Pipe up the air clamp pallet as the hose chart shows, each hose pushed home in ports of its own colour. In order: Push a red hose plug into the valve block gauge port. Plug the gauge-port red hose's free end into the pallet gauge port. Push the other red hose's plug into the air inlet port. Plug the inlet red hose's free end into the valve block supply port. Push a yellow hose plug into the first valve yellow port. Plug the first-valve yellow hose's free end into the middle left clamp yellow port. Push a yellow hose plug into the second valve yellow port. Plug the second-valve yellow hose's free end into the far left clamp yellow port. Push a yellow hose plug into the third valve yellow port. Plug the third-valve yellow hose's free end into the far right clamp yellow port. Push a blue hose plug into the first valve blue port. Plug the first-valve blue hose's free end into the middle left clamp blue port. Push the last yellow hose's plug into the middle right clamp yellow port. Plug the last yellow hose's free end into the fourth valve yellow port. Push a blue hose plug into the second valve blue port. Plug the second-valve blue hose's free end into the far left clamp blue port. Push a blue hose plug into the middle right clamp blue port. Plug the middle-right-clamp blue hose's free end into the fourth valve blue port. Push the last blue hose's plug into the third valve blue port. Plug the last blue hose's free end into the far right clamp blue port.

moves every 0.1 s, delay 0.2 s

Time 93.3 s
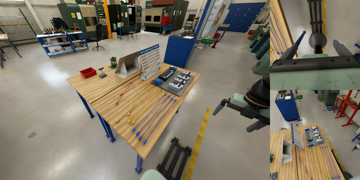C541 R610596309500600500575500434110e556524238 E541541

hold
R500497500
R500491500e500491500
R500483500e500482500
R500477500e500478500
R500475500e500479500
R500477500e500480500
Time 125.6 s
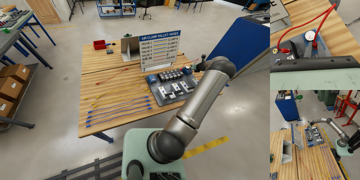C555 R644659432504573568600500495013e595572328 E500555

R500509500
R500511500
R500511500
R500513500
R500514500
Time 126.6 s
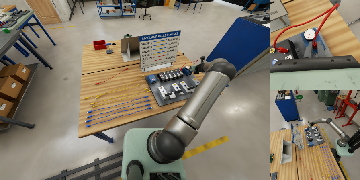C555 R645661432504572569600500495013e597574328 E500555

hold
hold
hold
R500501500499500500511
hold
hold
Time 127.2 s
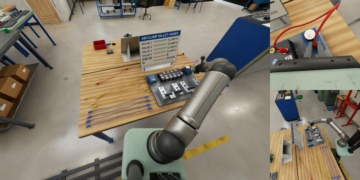C555 R644661432504572569600500495013e597573328 E500555

hold
R500499499
R500494496
R499488492
R498481489499498500500
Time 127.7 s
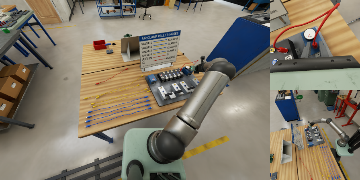C555 R644661431504573568600500495024e596573328 E500555

R497475488497496500500
R495469489495493501500
R491464491493490500500
R485462494490486499500
R479462498488483499500
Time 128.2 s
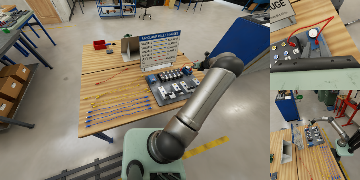C555 R642648425498576565600500503024e593565324 E500555

R471466501487482498500
R464471503487481497500
R457479504487480496500
R453488504487480494500
R450494505488480494500
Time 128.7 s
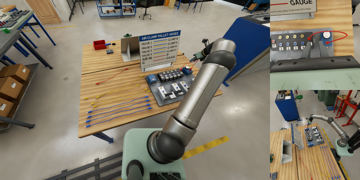C555 R627629425484589543594500535024e585560328 E500555

R449497506488480493500
R450500506489481492500
R449501506490481491500
R450500505490481491500
R451501506491481490500
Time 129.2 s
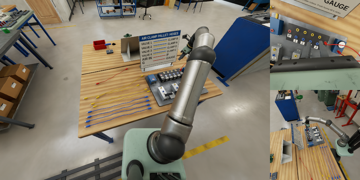C555 R600627427486598516574499567024e571562336 E500555

R451502507492480489500
R452504507492481489503
R454509507493481489500e463509512
R456514506494481488500e461507507
R455518505496481487500
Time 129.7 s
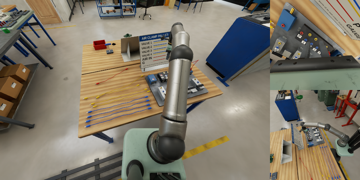C555 R571629431507600497541500591027e549566344 E500555

R455521504497481487500
R453522502497481487500
R450521501498481487500
R448520501500481486500
R446518501501481486500
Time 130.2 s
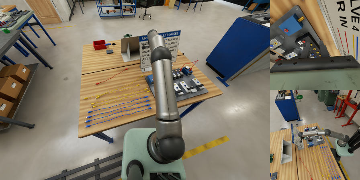C555 R548639433530595497509500600027e532567345 E500555

R445516501501481487500
R446515503502481487500
R448515506504480487500
R451516510505480487500
R456515515505481488500
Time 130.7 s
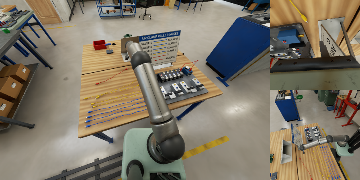C555 R518649434551585515472500596027e509571342 E500555

R460515519506481488500
R463515523507481488500
R464515525508481489500
R466516524509482491500
R468516520508483492500
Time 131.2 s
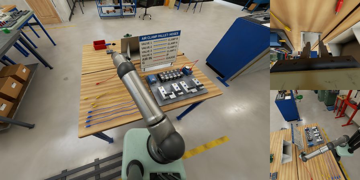C555 R493658445558566547437500577027e489587339 E500555

R471516515507486494500
R477515510506490496500
R486513505504494497500
R492511502502496499500
R497507501
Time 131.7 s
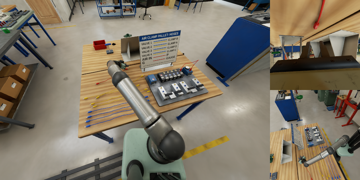C555 R479666452552554566421500562027e483597337 E500555

hold
hold
R501501500
R501506501500501500500
R501512501
R501517501500501499500
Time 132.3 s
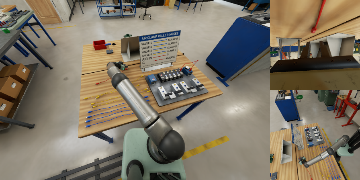C555 R478668452551553568420500560027e481600337 E500555

R501517501500501499500
R501517501500501500500
R500513500
R500509500
R500505500
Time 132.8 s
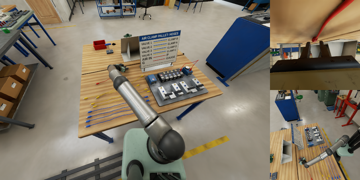C555 R479676453552553567421500562027e482608339 E500555

R500503500
hold
hold
R500503500499500500473
hold
hold
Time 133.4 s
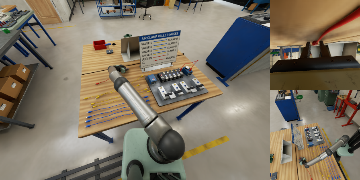C555 R478678453553553567421500562027e482610339 E500555

hold
hold
hold
R502498499499501501500
R504492498499502501500
R507487495497505502500
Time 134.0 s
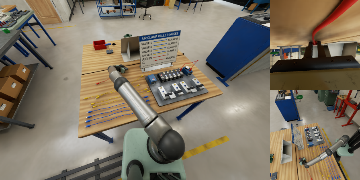C555 R478678453552553566422500562014e483610339 E500555

R509485491496508504500
R514486488494511506500
R518487485493514507500
R521490483492517509500
R521491481492518510500
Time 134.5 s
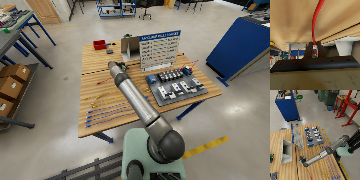C555 R484671448557562555431500572014e485603340 E500555

R521491480492519511500
R521491480493519512500
R521491481494519512500
R521491480495519512500
R520491481496519513500
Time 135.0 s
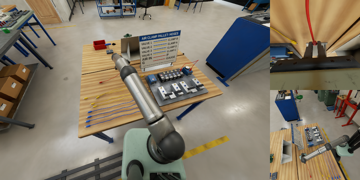C555 R495666438556579525460499592014e494593343 E500555

R519491482496518514500e520476500
R519490482497518513500e520475499
R519490482499519513500
R518489483500519513500
R517488484500518514500
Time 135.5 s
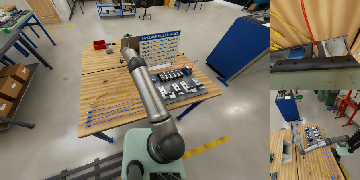C555 R507661427537593501498499600014e507576344 E500555

R516486485501518514500
R517484486503519513500
R516484487503519513500
R515484487504518513500
R516486488505518512500
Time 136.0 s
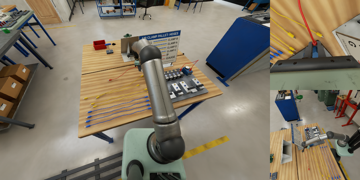C555 R515654419514599496530499595014e518562340 E500555

R517489487506518511500
R519493487507518511500
R520495486508518511500
R521497486508518510500
R521499487509518510500
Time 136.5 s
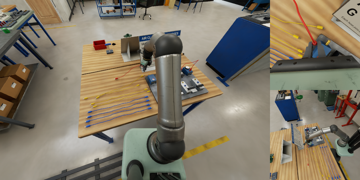C555 R525648412492599507561499579014e531547330 E500555

R522501487510518509500
R523502487510518508500
R522503487511518508500
R521504488511518507500
R519506489510515505500
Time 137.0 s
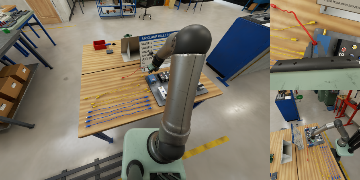C555 R537648405481593530584500554014e542537318 E500555

R517509491508512503500
R513511493506509502500
R508513496504506502500
R504512498502503501500
R501510499501501500500
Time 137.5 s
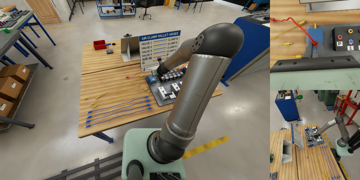C555 R546653400484586549595500531014e554534312 E500555

R499506500
hold
hold
hold
hold
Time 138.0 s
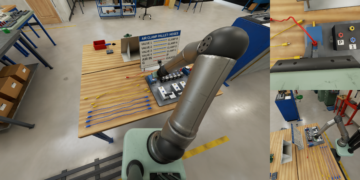C555 R547656400484585550595500530014e561536313 E500555

hold
hold
R500501500
R500504499
R500506499
R500506499
